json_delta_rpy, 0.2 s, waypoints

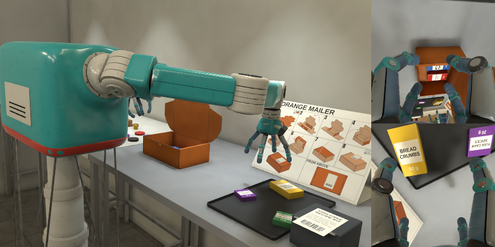R 503 -442 119, 0 0 -100, -21 98 0, 126, tips 0 -73 123, 73 0 123, 0 73 123, -73 0 123. L 454 183 166, 13 -34 -93, 73 66 -14, 56, tips 0 35 123, 35 0 123, 0 -35 123, -35 0 123. Base. Camera -454 -991 448, 70 68 -21, 71 -71 4

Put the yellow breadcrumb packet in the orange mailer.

{"right": {"position": {"x": 9.3, "y": -51.2, "z": -3.5}, "rotation": {"roll": 0.0, "pitch": 0.0, "yaw": 7.0}, "thumb": {"thumb_x": 0.0, "thumb_y": 0.3, "thumb_z": -0.3}, "index": {"index_x": 0.2, "index_y": 0.0, "index_z": 0.5}, "middle": {"middle_x": 0.0, "middle_y": 0.0, "middle_z": 0.4}, "ring": {"ring_x": 0.1, "ring_y": 0.0, "ring_z": 0.1}}, "left": {"position": {"x": 0.0, "y": 0.1, "z": -0.2}, "thumb": {"thumb_x": 0.0, "thumb_y": -0.1, "thumb_z": 0.0}, "index": {"index_x": 0.7, "index_y": 0.0, "index_z": 0.4}, "middle": {"middle_x": 0.0, "middle_y": -0.4, "middle_z": -0.4}, "ring": {"ring_x": 0.3, "ring_y": 0.0, "ring_z": -0.1}}}
